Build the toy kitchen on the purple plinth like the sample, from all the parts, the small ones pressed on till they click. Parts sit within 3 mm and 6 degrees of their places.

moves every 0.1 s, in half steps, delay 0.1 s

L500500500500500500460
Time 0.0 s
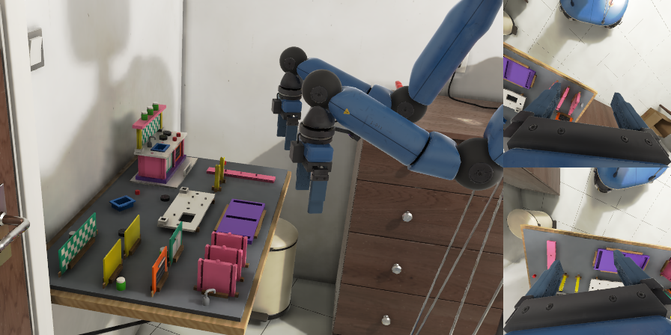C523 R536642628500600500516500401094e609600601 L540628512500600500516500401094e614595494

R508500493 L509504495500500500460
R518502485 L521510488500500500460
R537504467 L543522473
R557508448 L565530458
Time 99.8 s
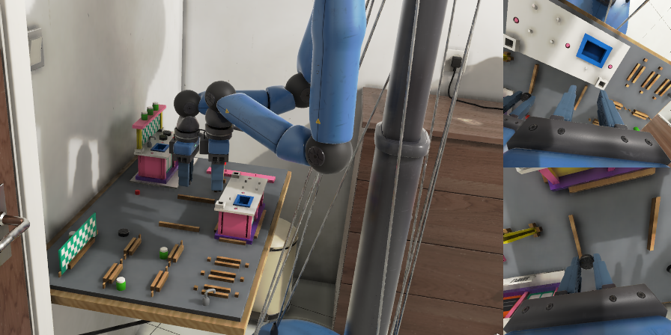C523 R470672617500600500482500402025e545605635 L488655579500600500511500401041e550606526

R595460485 L411490491498464501500
R594460484 L411490491498462501500
R595460485 L411490491498462501500
R594462484 L410490490498462501500
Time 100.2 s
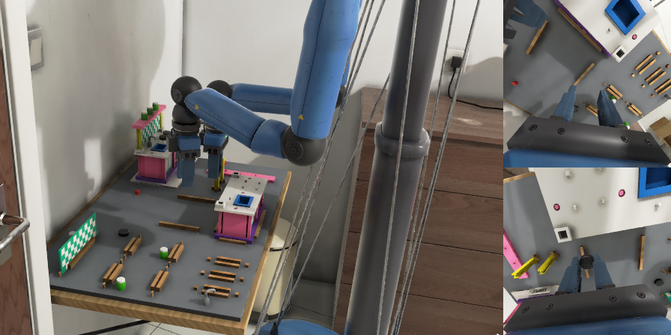C523 R490663613500600500482500402025e564607639 L468653577501600500539500408041e538606535

R581478487 L411490491500464500500
R563496491 L411492491501464502500
R539512493 L411492491500462503500
R517520496 L418494490498464501500
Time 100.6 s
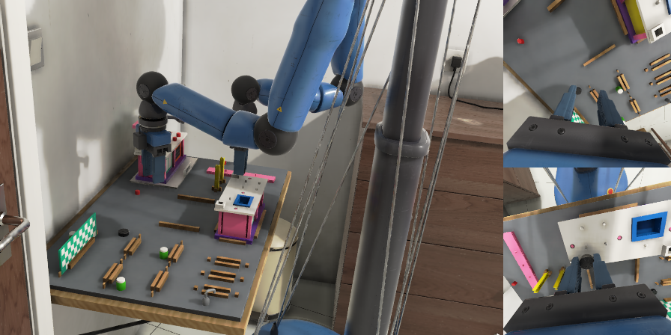C523 R506660611500600500482500402025e577605646 L449651575500600500563500422041e523604542

R504520499 L440500494500474500500
R500512500 L463510497500482500500
R500506500 L482520497
R502502499 L487524498
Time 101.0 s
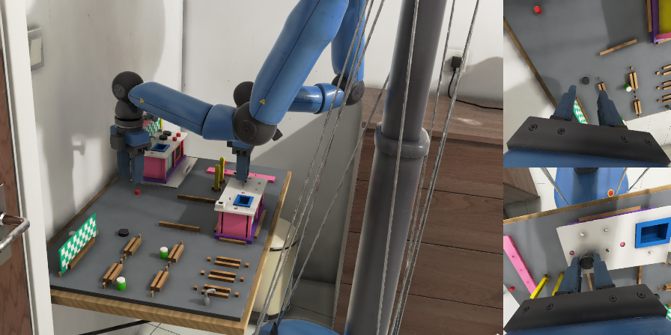C523 R507663611500600500482500402025e578605647 L437652574501600500576499435041e511600545

L494522500
R500500500 L498514501
L500508500
hold
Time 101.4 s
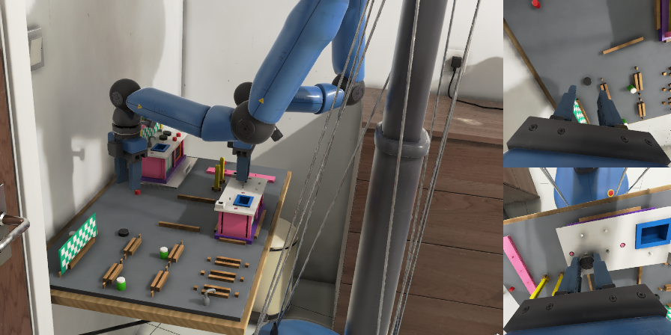C523 R507663611500600500482500402025e578605647 L436656573500600500576500435041e510600545

hold
L501500502
hold
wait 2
R504502499
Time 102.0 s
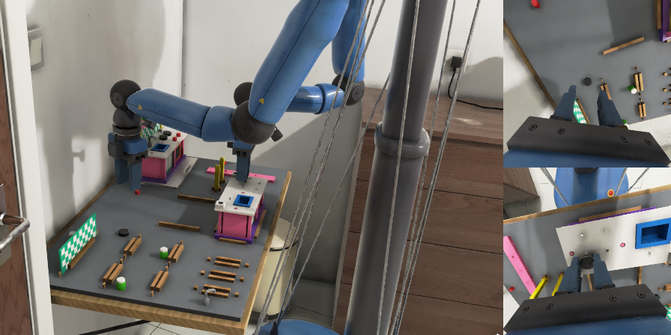C523 R507663611500600500482500402025e578605647 L436657573500600500576500435041e510600545

R510502497
R512504498 L502500499
R507506499
R504510499
